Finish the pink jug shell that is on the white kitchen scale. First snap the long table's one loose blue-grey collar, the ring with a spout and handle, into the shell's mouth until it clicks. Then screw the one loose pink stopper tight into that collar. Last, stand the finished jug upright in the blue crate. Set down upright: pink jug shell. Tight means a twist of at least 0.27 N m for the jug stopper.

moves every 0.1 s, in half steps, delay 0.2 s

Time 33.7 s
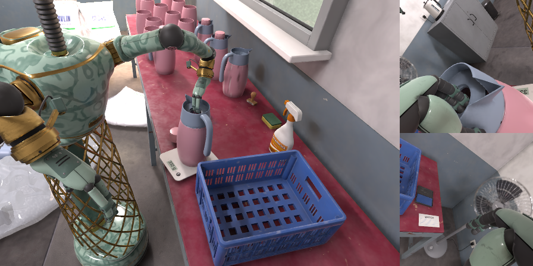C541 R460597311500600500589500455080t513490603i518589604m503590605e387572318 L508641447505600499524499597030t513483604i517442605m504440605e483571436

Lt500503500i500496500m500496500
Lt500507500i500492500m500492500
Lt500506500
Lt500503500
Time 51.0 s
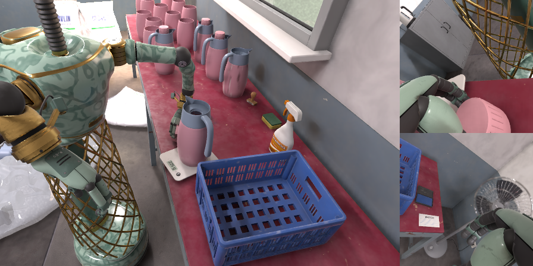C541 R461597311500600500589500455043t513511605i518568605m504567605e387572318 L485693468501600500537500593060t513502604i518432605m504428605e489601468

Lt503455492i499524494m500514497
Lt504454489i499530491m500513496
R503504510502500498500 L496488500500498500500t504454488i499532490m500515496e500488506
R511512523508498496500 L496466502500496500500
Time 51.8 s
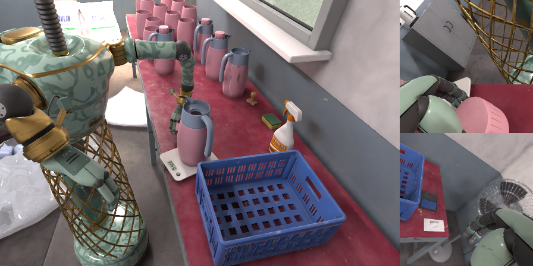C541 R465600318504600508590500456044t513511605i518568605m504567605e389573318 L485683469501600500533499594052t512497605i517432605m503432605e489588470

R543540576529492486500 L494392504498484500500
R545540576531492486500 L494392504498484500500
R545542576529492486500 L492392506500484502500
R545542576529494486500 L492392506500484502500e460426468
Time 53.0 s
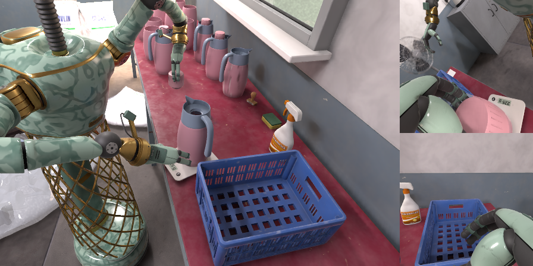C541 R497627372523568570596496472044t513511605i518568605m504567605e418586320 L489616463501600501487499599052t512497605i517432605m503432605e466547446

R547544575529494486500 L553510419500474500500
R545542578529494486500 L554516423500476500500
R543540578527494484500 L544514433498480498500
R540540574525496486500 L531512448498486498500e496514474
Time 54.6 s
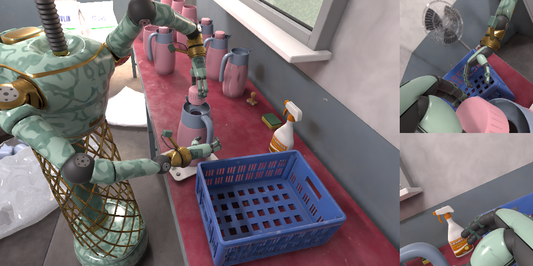C541 R517643404525529592597488478044t513511605i518568605m504567605e437618346 L507618439501600500461500592052t512497605i517432605m503432605e464552429

R503512544 L498536494
R504512542 L498534498
R504510536 L498526498
R504506530 L496520498
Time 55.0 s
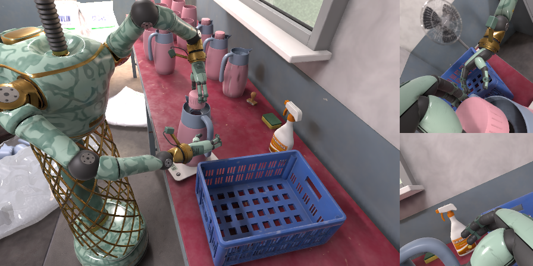C541 R519646411525529592597488478044t513511605i518568605m504567605e439620353 L507625438501600500461500592052t512497605i517432605m503432605e467554428

R499504518 L496518498
L496516498
R492498498 L496508498
hold
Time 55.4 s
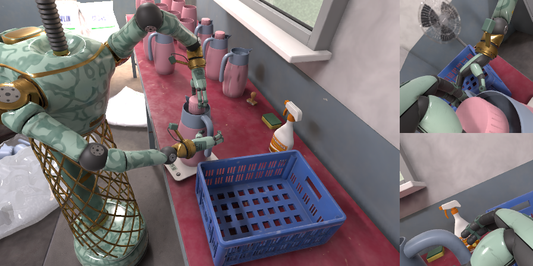C541 R520647417525529592597488478044t513511605i518568605m504567605e441621358 L507629438501600500461500592052t512497605i517432605m503432605e469556428

hold
L496504500
Lt506455487
hold
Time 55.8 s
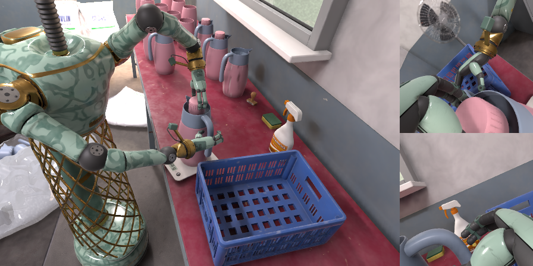C541 R520647416525529592597488478044t513511605i518568605m504567605e441621358 L507630438501600501461500592052t512497605i517432605m503432605e469556428

hold
R492496498
hold
hold
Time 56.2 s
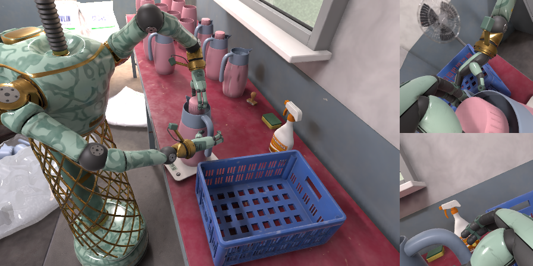C541 R520647416525529592597488478044t513511605i518568605m504567605e440621358 L507630438501600500461500592052t512497604i517432605m503432605e469556428

hold
Rt500505500i500495500m500495500
hold
Rt500505500i500495500m500495500
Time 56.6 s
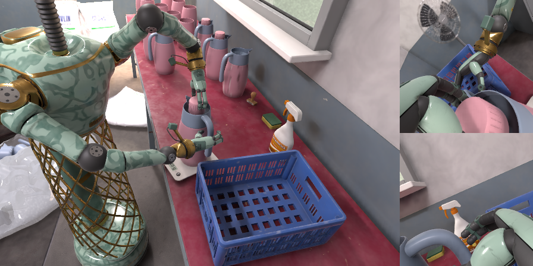C541 R520647416525529592597488478043t513511605i518567605m504567605e440621358 L507630438501600500461500592052t512497604i517432605m503432605e469556428

Rt500505500i500495500m500495500
Rt500504500i500495500m500495500
Rt500505500i500495500m500495500
Rt500505500i500495500m500495500
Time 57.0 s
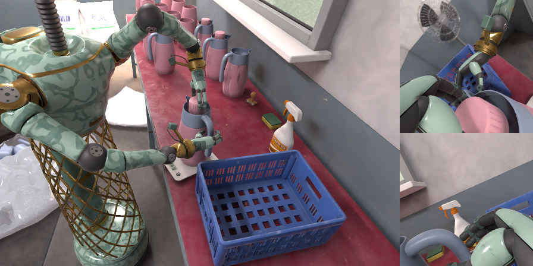C541 R520647416525529592597488478030t513517605i518561605m504560605e440621358 L507630438501600500461500592052t512497604i517432605m503432605e469556428

Rt500505500i500495500m500495500
Rt500505500i500497500m500495500
Rt500505500i500501500m500500499
Rt500501499i500498499m500499499
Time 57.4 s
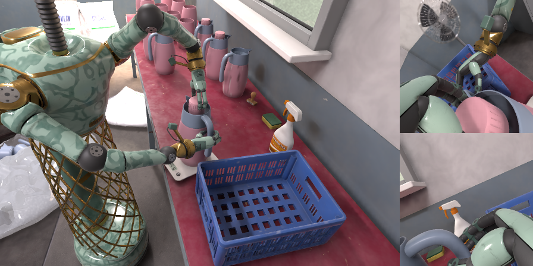C541 R520647416525529592597488478020t513523605i518556606m504555606e440621358 L507630438501600500461500592052t513497604i517432605m503432605e469556428

Rt500507498i500494499m500496499
Rt501513496i500489497m500493498
Rt501518494i499487496m500492497
Ri499488496 L496502500500514500500
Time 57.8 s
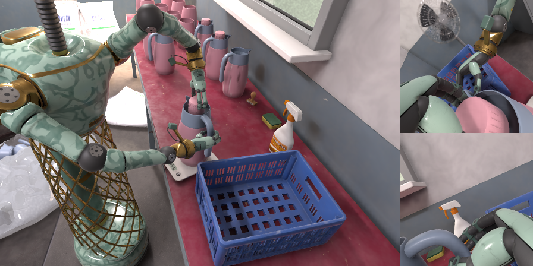C541 R520647416525529592597488478017t513525604i518555605m503554605e440621358 L507630438501600500461500592052t513497604i517432605m503432605e469556428

L496502500500538500500
Rt502517494 L496504498502562500500
L494504500502580500500
L494504500500592500500
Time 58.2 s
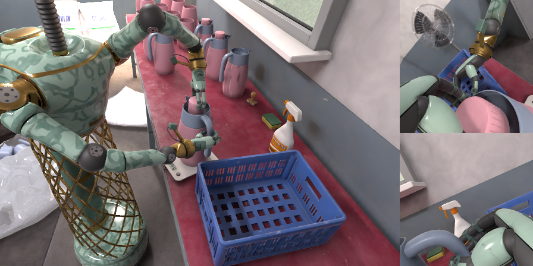C541 R520647416525529592597488478016t513525604i517554605m503553605e440621358 L507630438501600500479500598052t514497604i517432605m503432605e472557431

L494504502500598500500
L494504502500598500500
L494504502500598500500
L494504504500598500500
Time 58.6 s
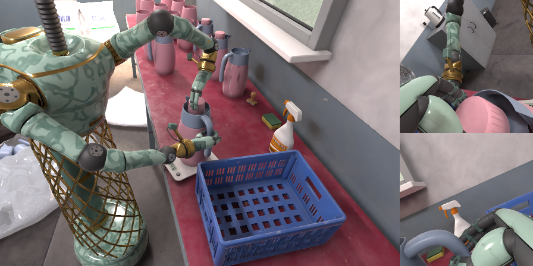C541 R520647416525529592597488478016t513525604i517554605m503553605e440621358 L506630438501600500546500589052t514497604i517432605m503432605e478563434

L494504504502598500500
L496504504502598500500
L496504504500598500500
L498504504500598500500
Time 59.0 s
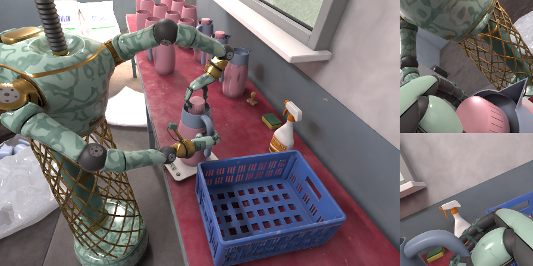C541 R520647416525529592597488478016t513525604i517554605m503553605e440621358 L506630439501600499594500535052t514497604i517432605m503432605e480568431

L498504504500598500500t502455488m501513497
L498504502500588500500
L498504502500572500500
L498504500500550500500
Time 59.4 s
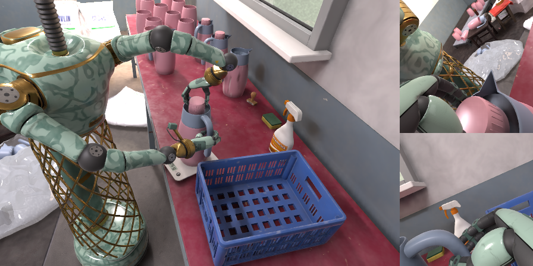C541 R520647416525529592597488478016t513525604i517554605m503553605e440621358 L506630439500600499594500465052t514497604i517432605m503432605e476569424

L498502500500524498500
hold
hold
Lt501465494i500525494m501510498
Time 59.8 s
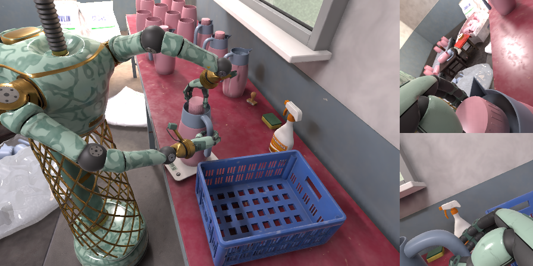C541 R520647416525529592597488478016t513525604i517554605m503553605e440621358 L506630440500600499579499439052t514497604i517432605m503432605e473567421

Lt500488500i500509499m500503500
Lt500501500i500499500m500499500
Lt501502500i499498500m500498500
Lt501502500i499497500m500497500
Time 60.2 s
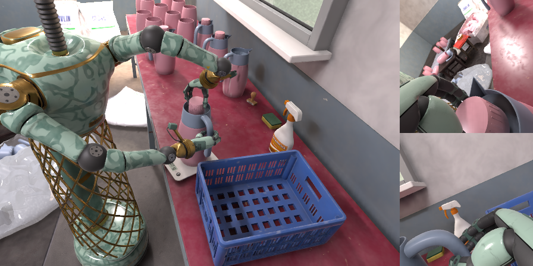C541 R520647416525529592597488478016t513525604i517554605m503553605e440621358 L506630440500600499579499439054t513498604i518431605m503432605e473567421

Lt501503499i500496500m500496500
L496500500502500500500t500507499i500488500m500488500
Lt499504500i500491500m500490500
Lt499501501
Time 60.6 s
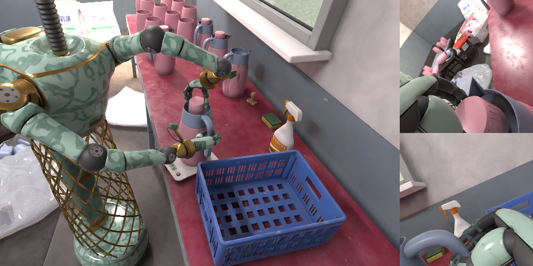C541 R520647416525529592597488478016t513525604i517554605m503553605e440621358 L507631440500600499579499439062t514501604i517426605m503427605e473568421

Lt499498501
L496500498500496500500
L502498498500476498500
Rt500517494m501494498 L506496500500452498500t500499500
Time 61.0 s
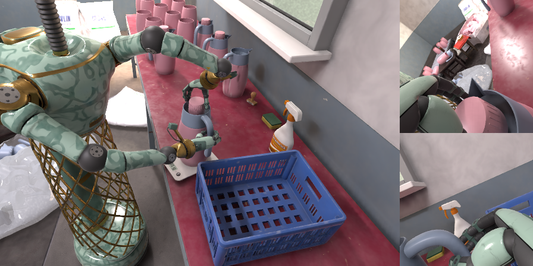C541 R520647416525529592597488478015t513525604i517554605m503553605e440621357 L506630440500600499579500439073t513504604i517419605m503419605e473568421

L502498502500430500500
L496500502500412500500
L494500502500404500500
L492498500500400500500
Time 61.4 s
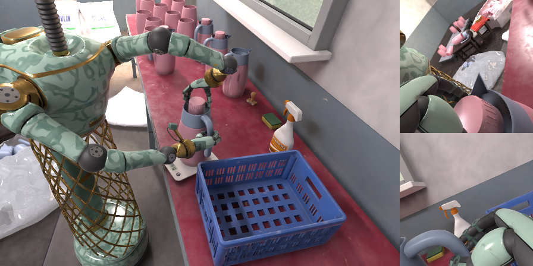C541 R520647416525529592597488478016t513525604i517554605m504553605e440621358 L508630440501600500599499486071t513503605i517419605m503419605e479570428

L492498498500400500500
L492500498500400500500
Rt500514496i500490497m500494498 L492500500500398500500e495476522
L492500498500398500500e489472515
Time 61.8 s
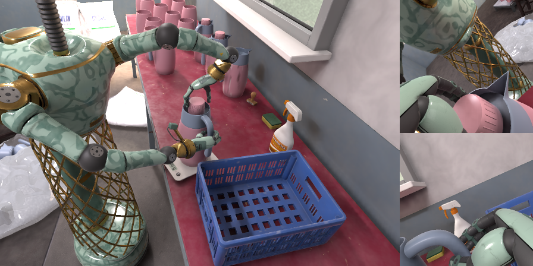C541 R520647416525529592597488478015t513525604i517554605m504554605e440621357 L508630440501600500587500550071t513503605i517419605m503419605e480567434

L494498498500400500500
L494498498500400500500
Rt500512497i499492498m500496499 L494500496500400500500
L494500496500402502500
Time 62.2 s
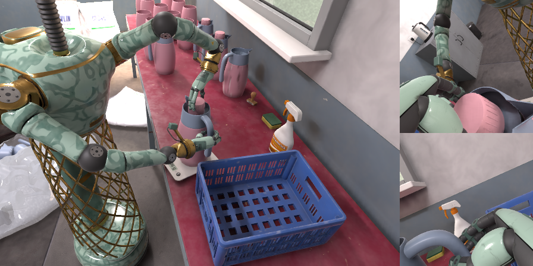C541 R520647416525529592597488478016t513525604i518554605m504553605e440621357 L507630440500600500527500596071t513503605i517419605m503419605e476560434

L496498496500404502500
Rm500495498 L498498498500408500500e458476474
L496500498500422500500e459470492
L494500498500442500500e468474500
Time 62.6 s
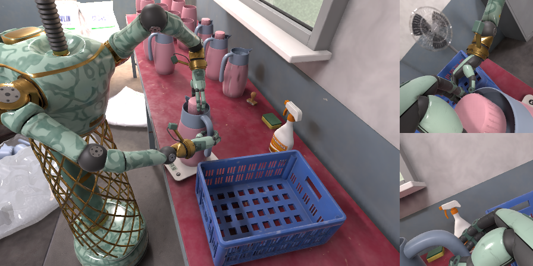C541 R520647416525529592597488478016t513525605i518554605m504554606e440621357 L507630439500600500454500589071t513503605i517419605m503419605e467554429

L496500500502470500500
Rt501513496i500491497 L498500498500490500500
R494500500 L498500498
Rt501514496
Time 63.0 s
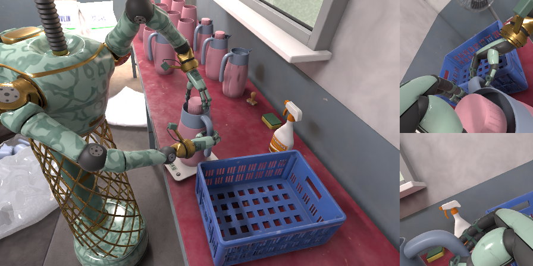C541 R520647416525529592597488478016t513525605i518554605m504553605e440621358 L506630439499600500425500566071t513503605i517419605m503419605e462551428

hold
Rt500512496i499492497
L496498498
L496498496
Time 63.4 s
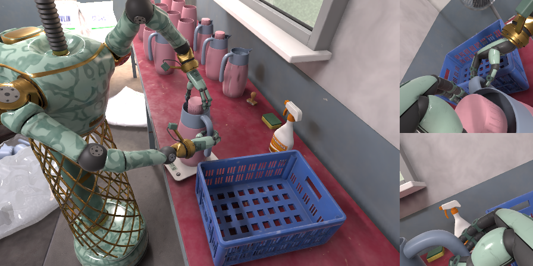C541 R520647416525529592597488478016t513525605i518554605m504553605e440621358 L506630439499600500425500566071t513503605i517419605m503419605e462551428

L496500496
hold
hold
hold
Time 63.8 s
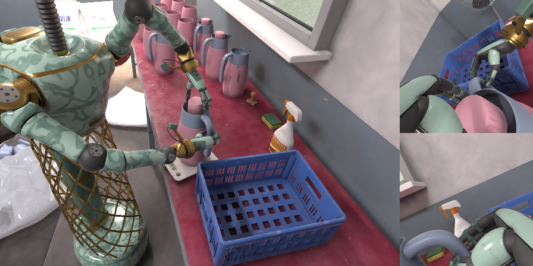C541 R520647416525529592597488478016t513525604i518554605m504553605e440621358 L506630439499600500425500567071t513503605i517419605m503419605e462551428

Rt501514496i500491498 Lt500495500i500505500m500505500
hold
Rt501515495i499490497m500495498 Lt500495500i500505500m500505500
Rt501516495 Lt500496500i500505500m500505500
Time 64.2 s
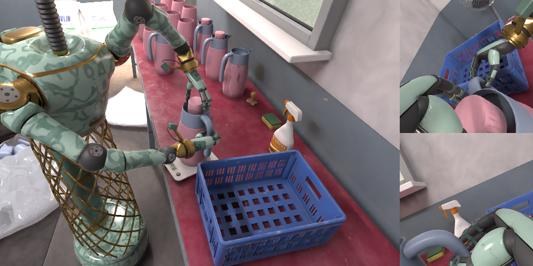C541 R520647416525529592597488478016t513525604i518554605m504553605e440621358 L506630439499600500425500567066t513500605i517422605m503421605e462551428

Lt500496500i500505500m500505500
Rt501517494i500489496m500494498 Lt500496500i501500500m500505500
Lt499500500i500501500m500501500
Rt501518494 Lt500483499i500511500m500505499
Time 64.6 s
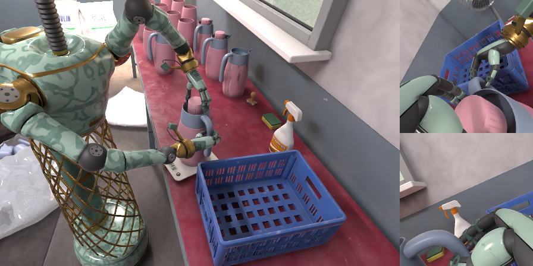C541 R520647416525529592597488478016t513525604i518553605m503553605e440621358 L506630439499600500425500567057t513496605i518426605m503427605e462551428

Lt502466494i499523497m500511498
Lt504455487i499530494m500516497
L496500500502514500500t504457487e507492524
L494500500502540498500t504456485i499531493m501518496
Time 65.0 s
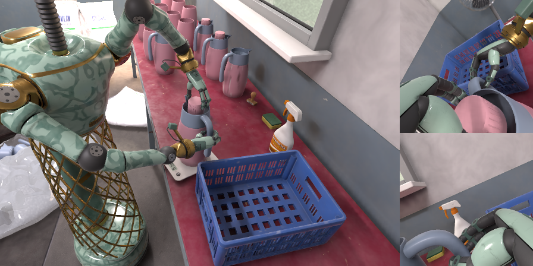C541 R520647416525529592597488478015t513525604i518553605m503553605e440621358 L506630439499600500425500567053t513493605i518428605m503427605e462551428

L494500500500566498500e533500548
L496500502500586500500
L498500502500598500500
L498500502500600500500
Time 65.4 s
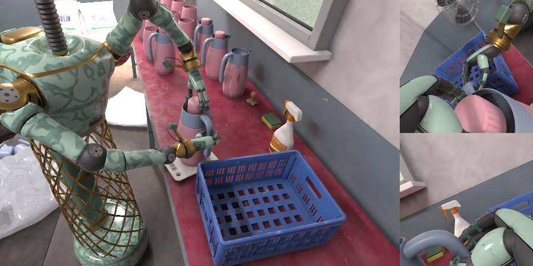C541 R520647416525529592597488478015t513525604i518553605m503553605e440621358 L506630439500600500463500593052t514492605i517427605m503427605e468550438

L496500500500600500500
L498500500500600498500
L498500502500600498500
L498500500500600500500
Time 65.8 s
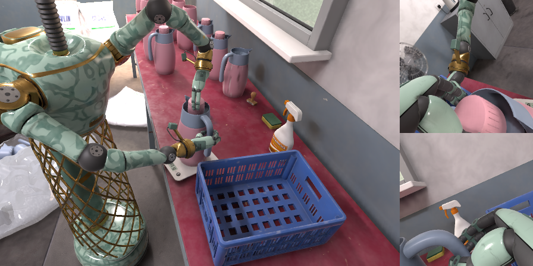C541 R520647416525529592597488478015t513525604i518553605m503553605e440621357 L506630439500600500529500596052t514492605i517427605m503427605e476557442

L498500500500598500500
L498500500500598498500
L498500498500600498500t502456486
L498500498502600500500
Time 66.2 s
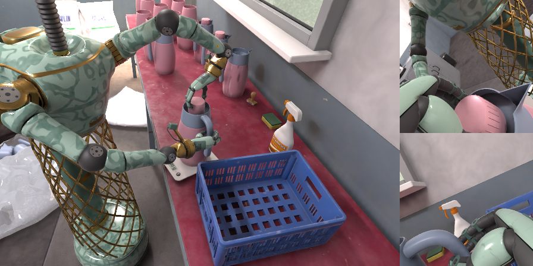C541 R520647416525529592597488478015t513525604i518553605m503553605e440621357 L507630439500600499591500541052t514492605i517428605m503428605e481564438

L496500498500600500500e491528444
L496500498500600500500
L496500496500590500500
L496500498498574500500
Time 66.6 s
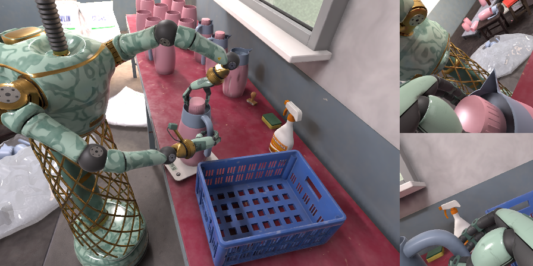C541 R520647416525529592597488478015t513525604i518553605m503553605e440621357 L507630439500600500597500476052t513492605i517428605m503428605e477568427

L496500500498550500500
L496500500500522498500
hold
L496500498500500500500
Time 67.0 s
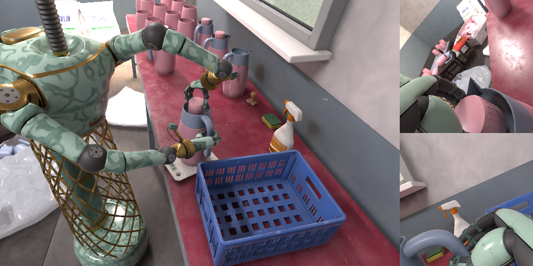C541 R520647416525529592597488478015t513525604i518553605m503553605e440621358 L507631439499600500575500433052t513492605i517428605m503428605e472566422

hold
hold
Lt500476497i500516499m501509499
Lt501500500i500501500m500501500
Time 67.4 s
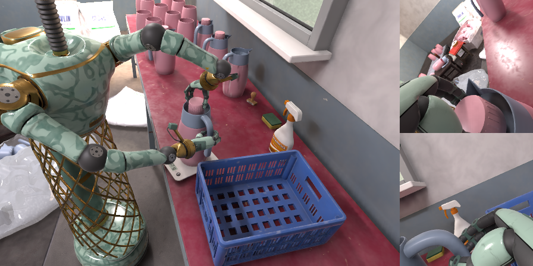C541 R520647416525529592597488478015t513525604i518553605m503553605e440621357 L507631439499600500574500433052t513492605i517428605m503428605e472566422

Lt500501500i500498500m500499500
Lt500502500i500497500m500497500
Lt500503499i500497500m500497500
Lt500509499i500493500m500493500
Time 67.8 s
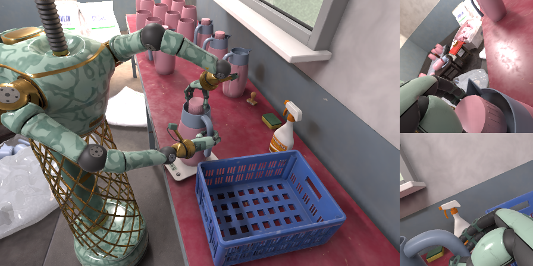C541 R520647416525529592597488478015t513525604i518553605m503553605e440621357 L507631439500600500574500433057t513495605i517425605m503426605e472566422

Lt500510499i500490500m500489500
Lt500506500i500493500m501492500
Li500500499m501499500
Lt500499501i500505500m501504500
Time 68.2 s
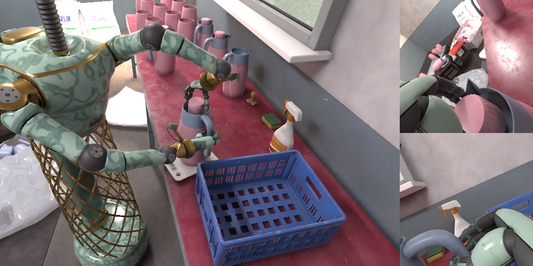C541 R520647416525529592597488478015t513525604i518553605m503553605e440621358 L507631439500600500574500433075t513503604i517415605m503416605e473566422

L498500500496486502500
L500500504492462504500m500502500
L498500506484436507500e544526539
L496502508479414509500t500499500
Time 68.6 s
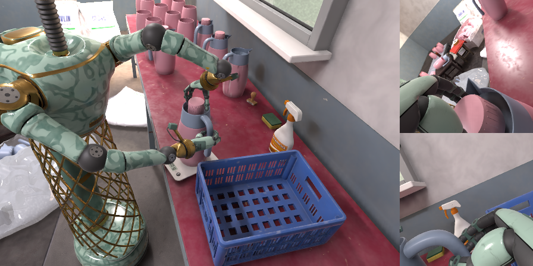C541 R520647416525529592597488478015t513525604i518553605m503553605e440621358 L508631439499600498579500439072t513504605i517419605m504419605e476567425

L492504508474402508500
L490502507470396502500
L488500503470394494500
L486500501473394490500
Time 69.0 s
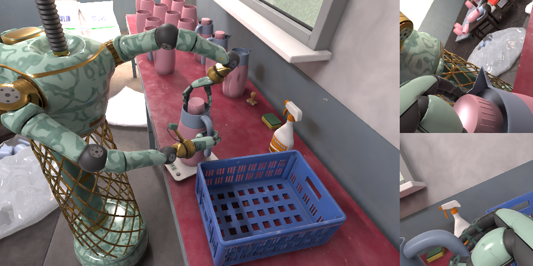C541 R520647416525529592597488478015t513525604i518553605m503553605e440621357 L508631440501598479600499501071t513503605i517419605m504419605e481566437

L486502497475394485500
L486502495479396481500
L488502495485408481500
L490502495491426483500
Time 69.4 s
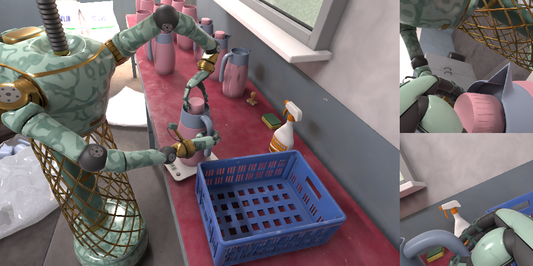C541 R520647416525529592597488478015t513525604i518553605m503553605e440621357 L507632440532591472567499574071t513502605i518419605m504419605e475555444

L492502496495452488500e480480505
L494502498498478494500
hold
hold
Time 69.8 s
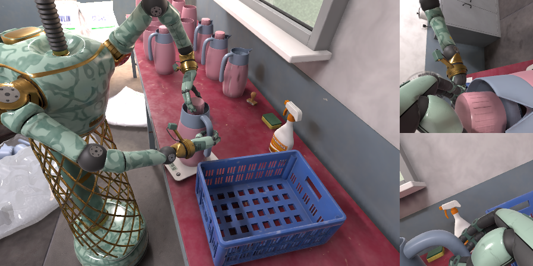C541 R520647416525529592597488478015t513525604i518553605m503553605e440621357 L506632440552585487525500597071t513502605i518419605m504419605e470550445

hold
Lt499496500i500505500m500505500
hold
Lt500496500i500501500m500505500
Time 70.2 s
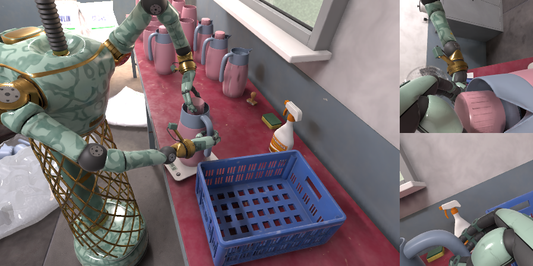C541 R520647416525529592597488478015t513525604i518553605m503553605e440621357 L506632440552584487524500597071t513502605i518419605m504419605e470550445

Lt500496500i500499500m500505500
Lt500496500m499500500
Lt500496500m500499500
Lt500496500
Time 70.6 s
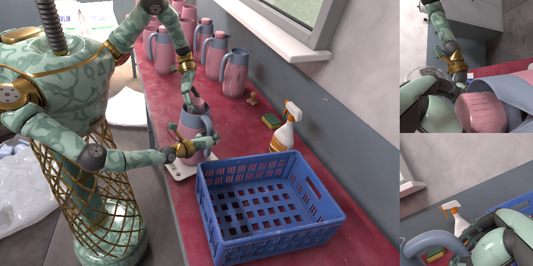C541 R520647416525529592597488478015t513525604i518553605m503553605e440621358 L506632440552584487525500597062t513497605i517421605m504423605e470550445

Lt500496500
hold
Rt500512497i499492498m501495498 Lt500497500
Lt500497500
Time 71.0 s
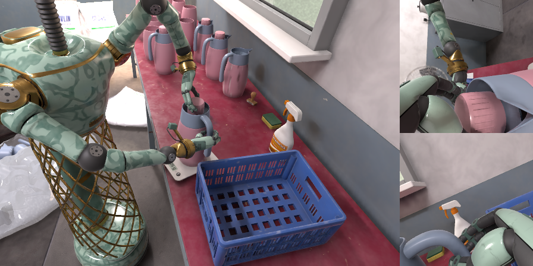C541 R520647416525529592597488478015t513525604i518553605m503553605e440621357 L506632440552584487525500597058t513492605i518421605m503422605e470550445

Lt500501500i500502500
Rm500496498 Lt501484498i500512501m500506500
Lt502468492i500523499m500512498
Lt504457485i499531496m500516497
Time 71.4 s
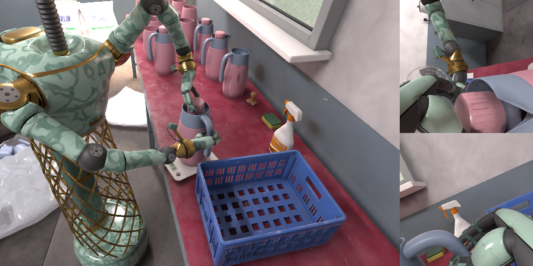C541 R520647416525529592597488478016t513524605i518553605m504553605e440621357 L506632440552584487525500597057t513492605i518421605m503422605e470550445

Rt500514496 Lm500515498
Rt501516495i499490497m500495498 L496498498500512500500t504457484i499533495m501518498
Rt500513496i499492497 L494498498500532502500m501518497
L494498500500550502500t504457483
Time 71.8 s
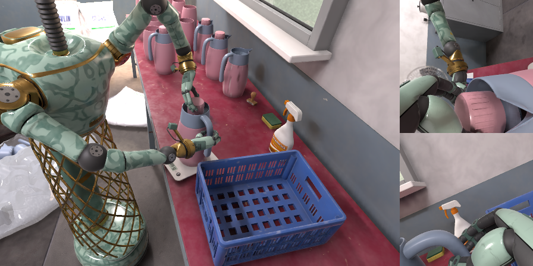C541 R520647416525529592597488478016t513524605i518553605m504553605e440621357 L506632440552584486526500597053t513489605i517423605m503424605e470550445

Rt500514496 L498500502500562500500
Rt501516495i499491497 L498500504500562500500
Rt501518494i499490497 L498498502500550500500
Rm500495498 L498498502500540500500
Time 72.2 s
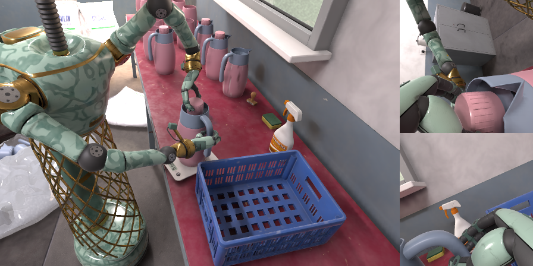C541 R520647416525529592597488478016t513524605i517553605m504553605e440621357 L506632439542585468561500580052t513489605i517423605m503424605e476554448

L498498502500534500500
L496498500500532500500
L496500500498534500500
L496500498498534502500t499455483i501530495m502514497
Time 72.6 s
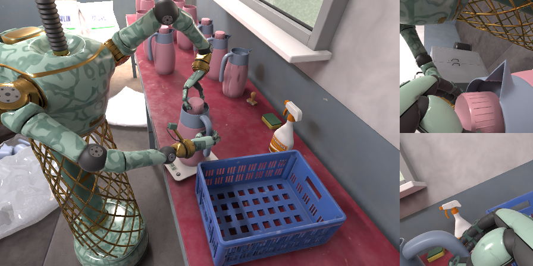C541 R520647416525529592597488478016t513523605i517551605m504551604e440621357 L506632440531585458581499559052t516490605i516424606m502426606e479558448

Ri500493498m500498500 L496500498498534502500
L496502498498530502500
Lt494454483
Rt500522493i500495498m501500500
